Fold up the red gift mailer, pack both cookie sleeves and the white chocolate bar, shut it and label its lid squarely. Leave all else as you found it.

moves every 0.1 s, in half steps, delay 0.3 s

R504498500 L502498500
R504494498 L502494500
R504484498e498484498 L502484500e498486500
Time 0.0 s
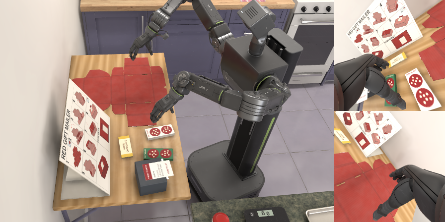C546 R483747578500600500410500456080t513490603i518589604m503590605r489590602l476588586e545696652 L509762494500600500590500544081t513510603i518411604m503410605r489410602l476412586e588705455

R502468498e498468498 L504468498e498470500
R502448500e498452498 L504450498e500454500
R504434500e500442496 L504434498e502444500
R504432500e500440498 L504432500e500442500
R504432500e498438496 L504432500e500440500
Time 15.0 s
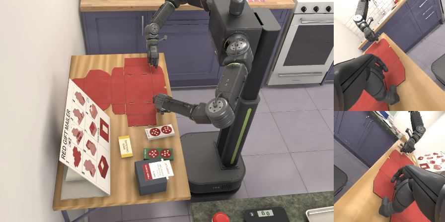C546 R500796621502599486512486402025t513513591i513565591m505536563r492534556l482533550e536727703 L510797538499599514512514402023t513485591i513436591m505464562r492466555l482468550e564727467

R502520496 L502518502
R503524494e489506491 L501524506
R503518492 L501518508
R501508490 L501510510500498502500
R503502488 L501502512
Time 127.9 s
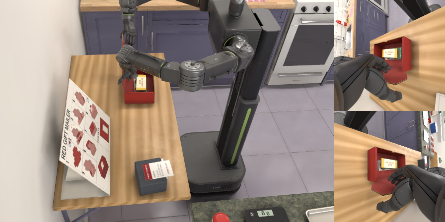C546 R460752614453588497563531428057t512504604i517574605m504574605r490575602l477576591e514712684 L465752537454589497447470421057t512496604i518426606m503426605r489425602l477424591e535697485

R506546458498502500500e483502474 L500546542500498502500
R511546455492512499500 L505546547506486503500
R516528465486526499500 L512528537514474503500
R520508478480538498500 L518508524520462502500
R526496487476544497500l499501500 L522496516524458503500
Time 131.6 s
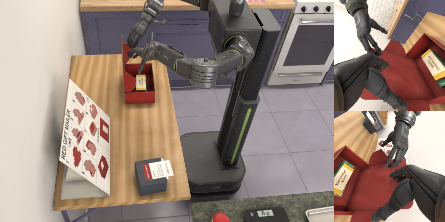C546 R475738593461592499470486405080t514486602i517589604m503589605r489590602l477585587e517712688 L478743557455589499533515407081t514514602i518413605m503410605r489411602l476412586e545688478

R478446465491544467500e472440443 L508482449529494477500
R458454457491542467500e471434431 L506486448529494477500
R437466449493540467500e471436418 L506490448529494477500
R412490442493536471500e466460404 L504492448529496477500
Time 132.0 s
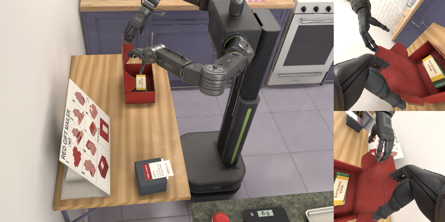C546 R474728589478597502448490415080t513489603i517589604m503589605r489590602l477585587e512706681 L479738550466593511537524410081t513511603i518413605m503410605r489410602l476412586e552690472

R400520441494530477500e468488406 L499494450529496477500
R418566455495522487500 L495500453529496477500
R449604472497512494500 L488506461529494477500
R477616489 L477520471527494477500
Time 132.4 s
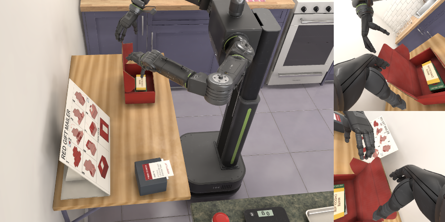C546 R465723581496600501431498428080t513489603i517589604m503589605r489590602l477586587e507696669 L480737542477594524543532416081t513511603i518413605m503410605r489410602l476412586e558697468

R498608500500502504500 L466534482524494478500
R524576505499500514500 L454548495522496480500
R548548507499500524500e504524521 L447558504518496484500e445552526
R572532508498500536500e513530544 L445558510515496488500e446560532
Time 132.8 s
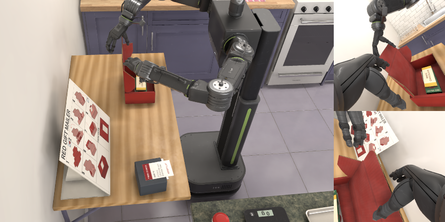C546 R456737576501600500426501433080t513489603i517589604m503589605r489590602l477586587e504701661 L478738536487592537550538422081t513511603i518413605m503410605r489410602l476412586e559702466

R582528507497500544500e513530544 L450554513513496489500e446560532
R572530508495498550500e512538537 L467540511e463544524
R552530506494498552500e509540525 Le478528516
R530526503494498552500 L493510505
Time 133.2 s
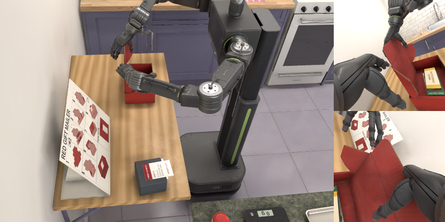C546 R462746577488599500426491433080t513489603i517589604m503589605r489590602l477586587e505706665 L470747536495589546555541427081t513511603i518413605m503410605r489410602l476412586e552709469

R514524501496500552500
R504524500496500554500
R496526502496500554500
R490528501498500554500 L498500500
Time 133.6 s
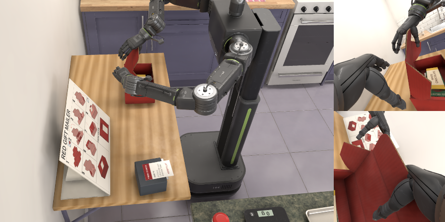C546 R469749577462592497432470434080t513489603i517589604m503589605r489590602l477587586e506711670 L467751537496587549556542429081t513511603i518413605m503410605r489410602l476412586e548715472

R488528501498500554500e507556495
R490524501498500554500e507552493
R492518501496500552500e507548493
R496510502498500540500t500501500
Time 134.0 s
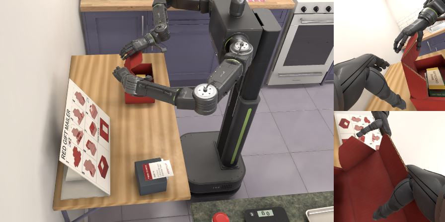C546 R468751577439579495442451434080t513489603i517589604m503589605r489590602l477587586e507719671 L467751537496587549556542429081t513511603i518413605m503410605r489410602l476412586e548715472

R498502502
R510474503499496506500
R519442506497492494500
R531402509494488483500t500501500e504434537
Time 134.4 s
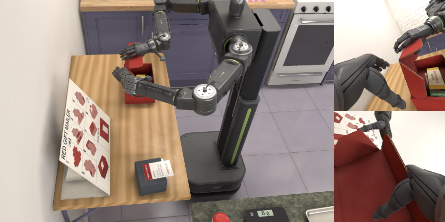C546 R467753577422562494456438435080t513490603i517589604m503589605r489590602l477587586e508726670 L467751537496587549556542429081t513511603i518413605m503410605r489410602l476412586e548715472

R540378516493484475500t500502500e509410545
R541370529491478469500t500500501e523400563
R536380544490474465500t500498500e542404581 Le496500502
R515410566488472461500
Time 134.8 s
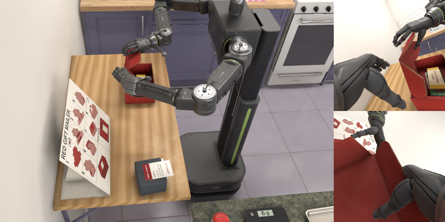C546 R469744577424564489457438435080t513491603i517589604m503589605r489590602l477587586e509723673 L466751537496587549556542429081t513511603i518413605m503410605r489410602l476412586e548715472

R497442586488470459500
R479468600487470456500
R470482609485470454500
R466490609485472456500
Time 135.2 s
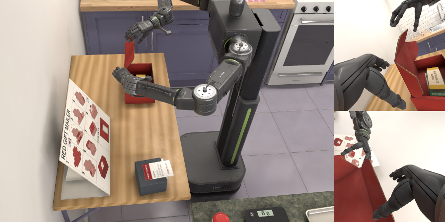C546 R474728584439576478454444431080t513490603i517589604m503589605r490590602l477587586e514708684 L467751537496587549556542429081t513511603i518413605m503410605r489410602l476412586e548715472

R465492605482474458500
R462510594482476460500
R461538584482474460500
R461576564484474462500
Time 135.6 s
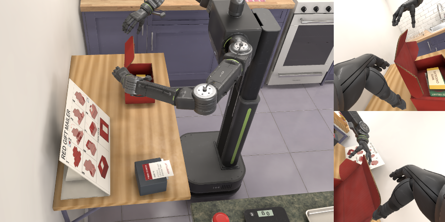C546 R470727599464587466453451427080t513489603i517589604m503589605r490590602l477587586e527702698 L466751538496587549556542429081t513511603i518413605m503410605r489410602l476412586e548715472

R465608545486474466500
R471618527487478472500
R478610516490484479500
R487580509494490485500
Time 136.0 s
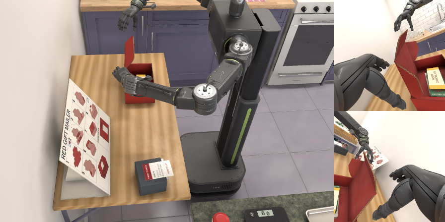C546 R465733612488589456452455424080t513489603i517589604m503589605r490590602l477587586e532704703 L467751537496587549556542429081t513511603i518413605m503410605r489410602l476412586e548715472

hold
R500520502
hold
hold
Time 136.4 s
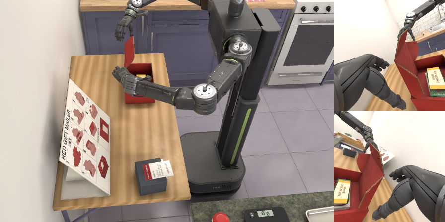C546 R461749614502587450454457423080t513489603i517589604m503589605r490590602l477587586e529715700 L466751538496587549556542429081t513511603i518413605m503410605r489410602l476412586e548715472

hold
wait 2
R504502462502490504500 L509502533500502504500
R504506428501482506500 L511506564501504506500
R506506406501480506500 L509506583
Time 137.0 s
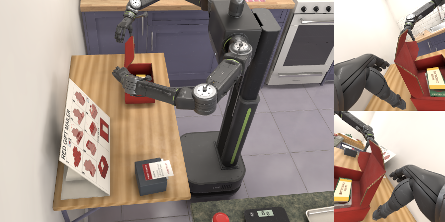C546 R461751614503587450454457422080t513489603i517589604m503589605r490590602l477587586e528716699 L466751537496587549556542429081t513511603i518413605m503410605r489410602l476412586e548715472

R508504406e453502451 L503504585
R509502418500494502500e464496460 L500502578
R511498431e468490464 L499500570500500502500
R510498445 L500498558
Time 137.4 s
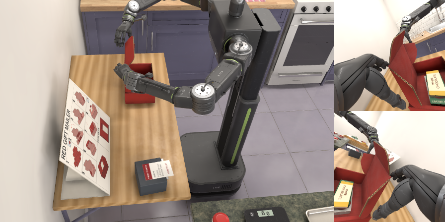C546 R461752605505587451461457419080t513489603i517589604m503589605r490590602l477587586e523718695 L467751546495587549554544428081t513511603i518413605m503410605r489410602l476412586e547715473

R509498455 L499498546
R505498470 L499498530t501497501
Rt500503501
Rt500504501 L501498508t501495502
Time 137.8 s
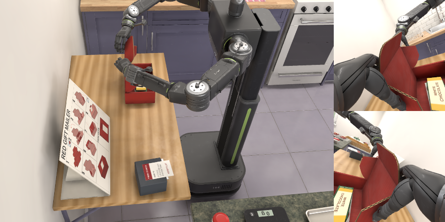C546 R462752594505587451462457418080t512487602i517589604m503589605r490590602l477587586e518716689 L467752556495587549554544428081t512513602i518413605m503410605r489410602l476412586e542715477

Rt501505502
Rt501505502 Lt501494502
Rt501506502 Lt502494502i500498499
R502500498 Lt502494502
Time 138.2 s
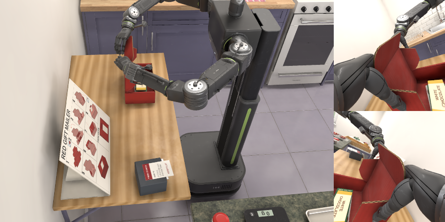C546 R463752592505587451462457418080t512487602i517589604m503589605r490590602l477587586e517716687 L466752559495587549554544428081t512513602i518412605m503410605r489410602l476412586e540715478

R508502499498498502500 L508500503502502502500i500497499
R528508499495488508500t501505501 L526508505503512506500
R548514503491478513500t501505501e517532512 L548514507506522515500i501496499e519532490
R564522505486470517500e524548517 L563524509510530519500i501499500
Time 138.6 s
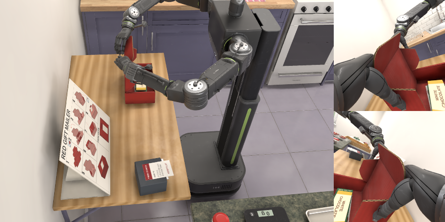C546 R463752592505587451462457418080t512489603i517589604m503589605r490590602l477587586e517716687 L466752559494587549554544428081t512511603i517413605m503410605r489410602l476412586e540715478

R570530507482466518500t501505501e528554517 L570528507512534523500t502495501i500501500
R570536507482464520500i501500500e527558513 L568536507512534523500
R566542507484464520500t502504501e525558509 L566542507512536523500e528572499
R560548504488464523500t501502500i501500500 L560548506508536523500
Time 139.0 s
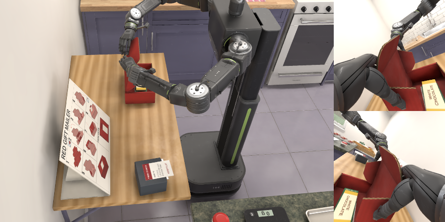C546 R469754592505585448474451417080t512490603i517589604m503589605r490590602l477587586e519719689 L472754560494585552543549424081t512510603i518410604m503410605r489410602l476412586e543718477

R556554504491464523500t501501500 L556554506503536525500i501501501
R550556501499462526500 L550556507495538526500
R544556505507460527500 L542556504487540525500i501502501
R530546523514464524500 L534548484482536520500
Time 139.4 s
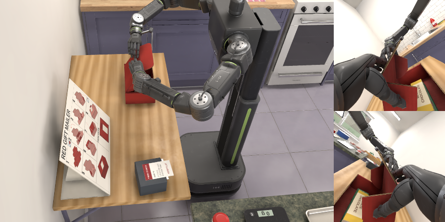C546 R478760593506582443495443418080t514492603i517589604m503589605r490590602l477587586e523727691 L482760561494582557522557421081t514509603i517410604m503410605r489410602l476412586e547727475

R520538542518470520500 L526538465478530516500t499497500i501503501
R513534546520474516500t499503500 L523534458477526512500
R512530536519478514500t498503500 L520530468477522510500t498498500
R510522519515484510500t499498500 L514522481483516506500t499503500
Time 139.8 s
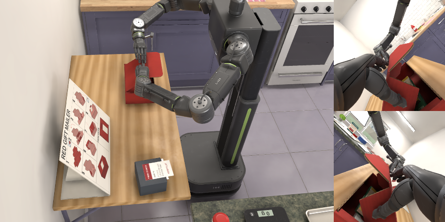C546 R484768595506584446518446418080t515491603i517590604m503589605r490590602l477587586e524732690 L488768561494584554499554416081t515509603i518409604m503410605r489410602l476412586e548733477

R505512509508492505500t499496500 L507512491492508503500
R502498504500502498500i501500500 L502496496500496498500t500503500i500503501
R500486502493514493500 L500486498507486493500
R498476504489520489500e512494515 L498476498513480489500t500501500
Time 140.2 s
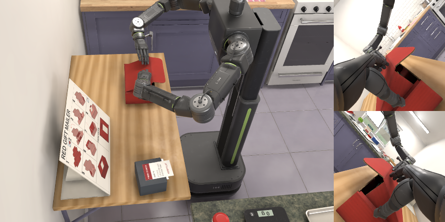C546 R485772600505589455530455416080t513492603i518589604m503589605r490590602l477587586e524731691 L490772556495589545488544411081t513508603i518411604m503410605r489410602l476412586e548731476

R498472504489524487500 L496472498515476490500i500501500
R494464501488530481500 L490466497515472488500
R490456499488534477500 L482460496512470485500e509486489
R484442496495536473500i500501499 L466454496503474488500i500499500e492472495
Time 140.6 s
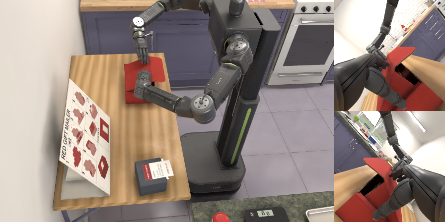C546 R485771600505587452524452416080t513490603i518588605m503589605r490590602l477587586e525731692 L490771555495588548495548412081t513510603i518413605m503410605r489410602l476412586e549731475

R481430492501534470500 L452452495491478491500i500498500
R477420489511530469500i499502499 L436452495478484496500
R475414487520528466500 L428456496470490499500
R475408485526526467500e467422486 L424464496464494502500
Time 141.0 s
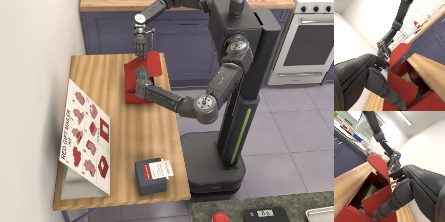C546 R483764600507584447503447415080t513490603i518587605m503589605r490590602l477587586e527729695 L486765555494585552510552415081t513511603i518412604m503410605r489410602l476412586e551730474

R476408483528524467500e464418478 L424476498459498504500
R478410480528524467500e463418472 L426490500459500504500
R481416472528524467500 L429506504457500503500
R485428456528524467500 L433528509457500505500
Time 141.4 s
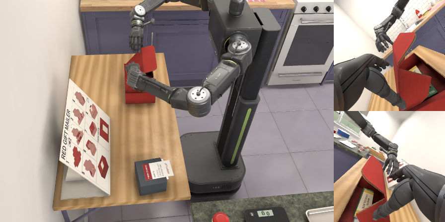C546 R479751598515588454482457412080t513490603i517586605m503589605r490590602l477587586e524720695 L475759554493592538516539409081t513511603i518411604m503410605r489410602l476412586e544723477

R491440437530524467500 L436546515459498506500
R497458411530524467500e445428414 L446566520465498506500
R506476388530524467500e443432397 L457580526471498507500
R512488373528524467500e444436381 L473588529479500508500
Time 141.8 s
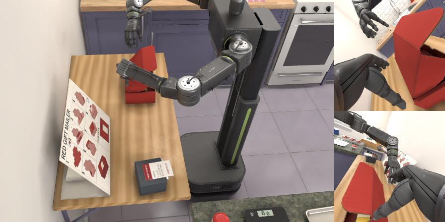C546 R476739594526590465465475410080t513490603i517586605m503589605r490590602l477587586e519708690 L464761554492598517515518403081t513511603i518411604m503410605r489410602l476412586e534717485

R516500371525524469500 L485590531485500506500
R515514393521520476500 L495582528e482532538
R512524421516514484500 L501568524495500506500e487526529
R509522455509508491500 L504546519e492518519
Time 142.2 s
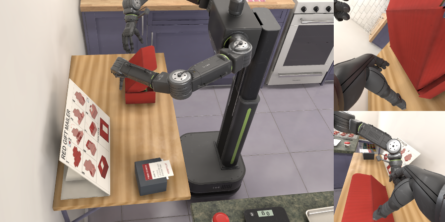C546 R477735578539589475451496413080t513490603i517586605m503589605r490590602l477587586e510698676 L457772557489599502515504401081t513511603i518411604m503410605r489410602l476412586e527717494

R506514479 Le497516512
hold
hold
hold
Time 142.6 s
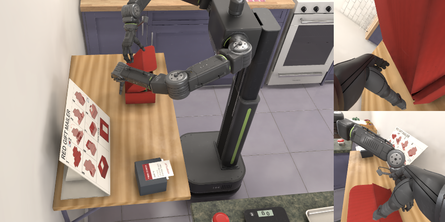C546 R478738566545587479445509417080t513490603i517587605m503589605r490590602l477587586e505693662 L456783560487599500515502401081t513511603i518411604m503410605r489410602l476412586e524721499

hold
hold
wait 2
L504496500
hold
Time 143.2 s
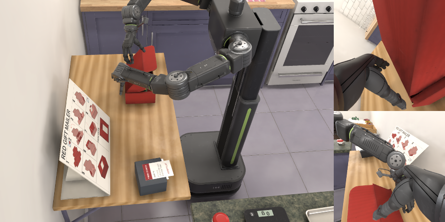C546 R479739566546587479445509417080t513490603i517587605m503589605r490590602l477587586e505693661 L456783561486599499515502401081t513511603i518411604m503410605r489410602l476412586e524722499

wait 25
R518514502500500504500 L510500501500500502500
R534528504499500508500 L516502502500500504500
R548540505499500512500 L522506502499500506500
R553546508499500514500 L524506503499500506500
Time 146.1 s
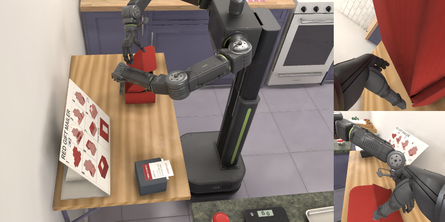C546 R479739566546587479445509417080t513490603i517588605m503589605r490590602l477587586e505693661 L456783561486599499515502401081t513511603i518411604m503410605r489410602l476412586e525722499

R559560508498500518500 L520504502
R561572509498500522500e507480507
R558576506497500530500e508466499
R550570505496500536500e505468490
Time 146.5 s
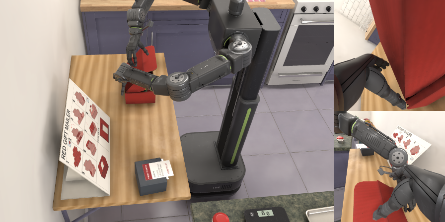C546 R484744566541589479445506417080t513490603i517588605m503589605r490590602l477587586e506693664 L459784561484599499515502401081t513511603i518411604m503410605r489410602l476412586e526722497

R538558504496498538500e500500500
R528544503496498536500
R518536502494498536500t498501500
R510532501494498538500
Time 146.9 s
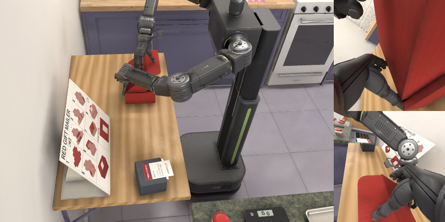C546 R491755567528593477444497417080t514489603i517588605m503589605r490590602l477587586e507689665 L460784561483599499515502401081t512511603i518411604m503410605r489410602l476412586e526722496

R500534500494500542500t497502500
R490538499494500542500t496503501 Lt501500500i500499500
R476538497494500536500t496503501
R470536497497500526500
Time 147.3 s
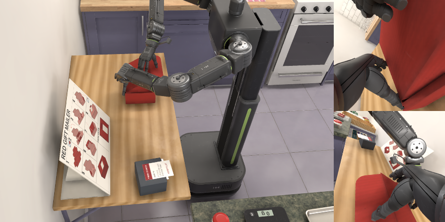C546 R494762567511596476446485417080t515488602i517588605m503589605r490590602l477587586e507696667 L460784561483599499515502401081t512511603i517411604m503410605r489410602l476412586e526722496

R474536497498500518500t495505501 Li501499500
R484536498499500514500t494506501
R494528499t495506501 Lt502501500
R498516502499500508500t494508502
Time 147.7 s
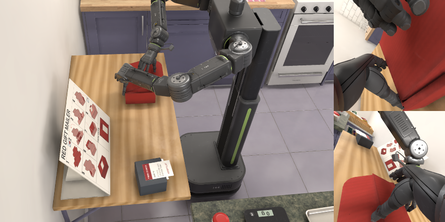C546 R492767567493596473450473417080t515486602i517588605m503589605r490590602l477587586e506708670 L460784561483599499515502401081t512510603i517411604m503410605r489410602l476412586e526722496

Rt493509502
Rt492510502 Li502499500
Rt492511502
Rt491511502 Lt503499501
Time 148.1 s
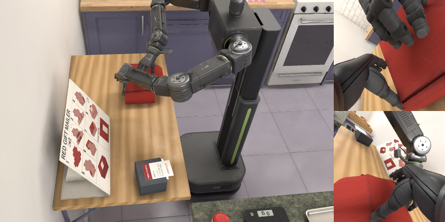C546 R490771567488596473451471418080t515486602i517588605m503589605r490590602l477587586e506713670 L460784561483599499516502401081t512511603i517411604m503410605r489410602l476412586e526722496

Rt491510501
Rt491509501 Lt503498501i503499500
Rt490508500
hold
Rt490507500 L506500503t504498501
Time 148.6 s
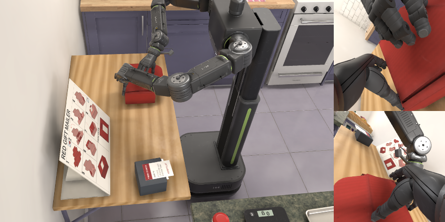C546 R490772567488595473452470418080t514488602i517588605m503589605r490590602l477587586e507714670 L460784561483599499516502401081t512512603i517411604m503410605r489410602l476412586e526722496

Rt489507500
hold
R494500499
Rt488508500 Li504499500
Rt489508500 Lt505498501
Rt490508500
Rt491508501
hold
hold
Rt491509501 Lt505498501i504498500
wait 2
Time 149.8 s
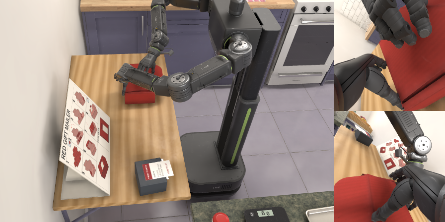C546 R490772567488595473451470418080t514487602i517588605m503589605r490590602l477587586e507714670 L459784561483599499516502401081t512511603i518411604m503410605r489410602l476412586e526722496

hold
hold
hold
hold
Rt492508501
hold
hold
hold
hold
hold
Li503497499
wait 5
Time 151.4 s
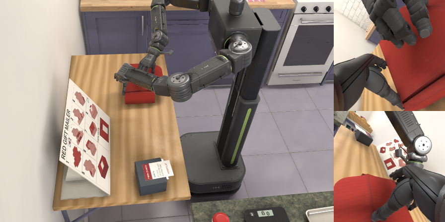C546 R490772567488595473451470418080t515487602i517588605m503589605r490590602l477587586e507714670 L459784561483599499516502401081t513510603i518411604m503410605r489410602l476412586e526722496

hold
R500476500500496500500e497468494 Lt504499500
R504448498502492498500e496436496 Li503498499e498494502
R512412499505484494500e501388494
R522390502509476491500
R531386507511468487500 Lt503501500
R539394512514464483500t502499501
R536412518514468483500t505496501e547338475
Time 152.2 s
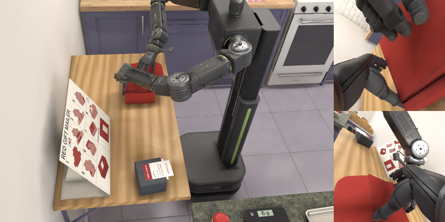C546 R491766567490596474453472416080t511490602i517588605m503589605r490590602l477587586e506706669 L459784561483599499516502401081t514509604i518411604m503410605r489410602l476412586e526722496

R535430526512472485500t505495500e533424508 Lt499500500i500500501
R543450533512472485500e516504542 Li499501501
R561472547512464481500t502499500e506546559 Lt497500500
R578488559514460479500 Lt497501500i498502501
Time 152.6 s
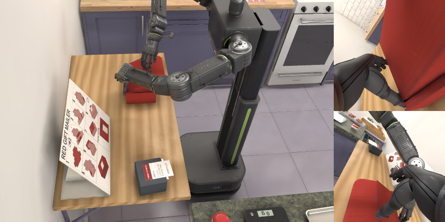C546 R497751568502598480468481407080t509492604i517588605m503589605r490590602l477587586e511679665 L460784561483599499515502401081t516510603i520409603m503410605r489410602l476412586e526721496

R588496566514456477500
R593506566516456478500
R588526562516458480500
R576548556514464481500
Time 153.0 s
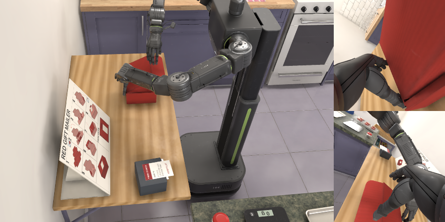C546 R504745575512598487481490402080t512490603i517588605m503589605r490590602l477587586e513680672 L460784561483599499515502401081t514510603i519410604m503410605r489410602l476412586e526721496

R552566540509474487500e491548507
R530570523507486491500
R515554510
R508532503502498498500
